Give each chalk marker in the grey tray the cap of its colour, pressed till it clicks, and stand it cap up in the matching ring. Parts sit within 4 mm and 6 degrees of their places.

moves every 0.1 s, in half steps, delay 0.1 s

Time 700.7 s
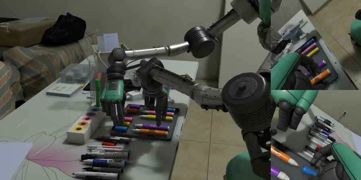C520 R489626520513599497479499402024t515527624i524566626m506566625r490540566l479539559e562571577 L521619506500600500476500403024t515473625i524433625m506433625r491460565l479461559e560566415

hold
hold
hold
hold
hold
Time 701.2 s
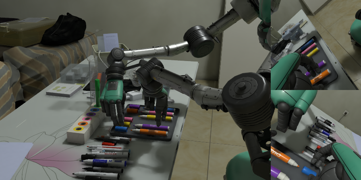C520 R489626520514599497480500402024t515527624i524566626m506566625r490540566l479539559e561570576 L521619506500600500476500403024t515473625i524433625m506433625r491460565l479461559e560566415

hold
hold
hold
hold
hold
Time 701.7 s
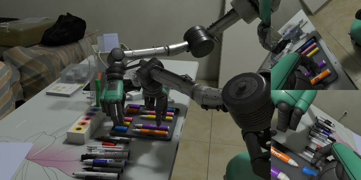C520 R489626520513599497479500402024t515527624i524566626m506566625r490540566l479539559e561570576 L521619506500600500476500403024t515473625i524433625m506433625r491460565l479461559e560566415

hold
hold
hold
hold
R502514499t501501500i500499500
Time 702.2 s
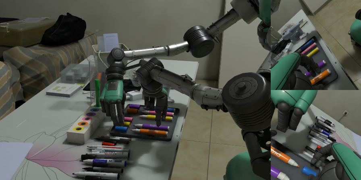C520 R489626520513599497479500402024t515527624i524566626m506566625r490540566l479539559e561570576 L521619506500600500476500403024t515473625i524433625m506433625r491460565l479461559e560566415

R502526499t501506499i500497499m500497499r500500499
R502530499t500502500i500498500m500498500r500500501
R500522500t500504499i500498499r499500500
R500518500t501508498i499495499m500496499r500500498l500501498
R500514500t500501500i500499500m500499500r500499500l500501500
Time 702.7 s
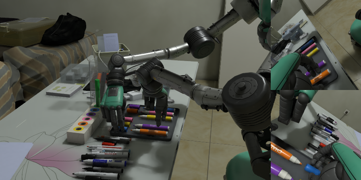C520 R489632520514599497480500402017t515531624i524564625m506564625r490540566l479539559e561571574 L521619506500600500476500403024t515473625i524433625m506433625r491460565l479461559e560566415

R500508500t500504499i500498500m500497499r500500499l500500499
Rt499495502i500502501m500502501r500500502l500500501
Ri500502501
Rt499495502i500503501
Rt500498500i500501500
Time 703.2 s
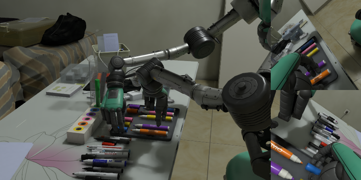C520 R489633520513599497480500402018t515530624i523564625m506563625r490540566l478539559e561571573 L521619506500600500476500403024t515473625i524433625m506433625r491460565l479461559e560566415

Rt500505500i500496500m500499501
Rt501508499i500493499m500496500
Ri500494500
Rt500501500i500498500m500495500
Rt501508498i499497499m500498499r500500499
Rt501514496i499494498m500496498r500500497l501500498
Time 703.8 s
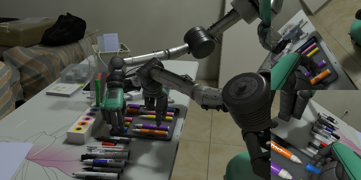C520 R489633520513599497479500402014t515532625i524561626m506561625r490540566l478540559e561571573 L521619506500600500476500403024t515473625i524433625m506433625r491460565l479461559e560566415

R500498500t502521493i499491497m499494497 L501500504
R500482500t502519494m499493497r500500497l501500497 L505502519
R502464506500502500500i498490497m499492497r500500497 L509504541
R509458529498504501500t502518494l501500498 L516506567
R517468556494506502500r500500497l500500498 L521510584
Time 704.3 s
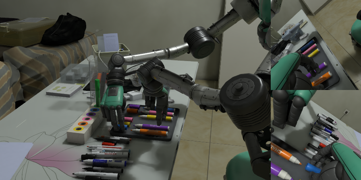C520 R489630521513599497479500402012t515534625i524560626m506561625r490540563l479540556e562571575 L522620510500600500476500403024t515473625i524433625m506433625r491460565l479461559e559568418

R522484581492510501500 L524512598
R526494597490512502500r500500497l500500498 L523512602
R528500605490512502500 L526512604
R528500605491512503500r500501497l500501498e559512572 L525512602
R528500605491514503500 L525512602
